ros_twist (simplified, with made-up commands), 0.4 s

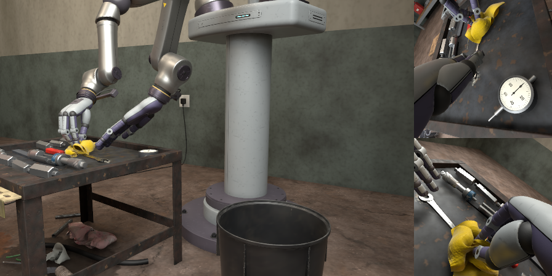R 564 -231 37, 9 16 -98, 90 41 14, 0, tips 18 45 136, 23 62 140, 6 60 139, -12 52 132. L 487 5 31, 9 20 -97, -63 77 10, 33, tips 61 -114 82, 34 -159 105, 6 -169 113, -22 -160 106. Camera 1004 777 211, -70 -70 -15, -70 71 0

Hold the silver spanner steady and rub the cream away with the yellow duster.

right_twist: {linear: {x: 0.000, y: 0.000, z: 0.000}, angular: {x: 0.00, y: 0.00, z: 0.00}}
right_gripper: {position: 0.001}
right_thumb: {thumb_x: 0.000, thumb_y: 0.000, thumb_z: 0.000}
right_index: {index_x: 0.000, index_y: 0.000, index_z: 0.000}
right_middle: {middle_x: 0.000, middle_y: 0.000, middle_z: 0.000}
right_ring: {ring_x: 0.000, ring_y: 0.000, ring_z: 0.000}
left_twist: {linear: {x: 0.021, y: -0.007, z: -0.027}, angular: {x: 0.06, y: -0.17, z: -0.13}}
left_gripper: {position: 0.034}
left_thumb: {thumb_x: 0.000, thumb_y: 0.000, thumb_z: 0.000}
left_index: {index_x: 0.000, index_y: 0.000, index_z: 0.000}
left_middle: {middle_x: 0.000, middle_y: -0.002, middle_z: -0.005}
left_ring: {ring_x: 0.000, ring_y: 0.000, ring_z: 0.000}
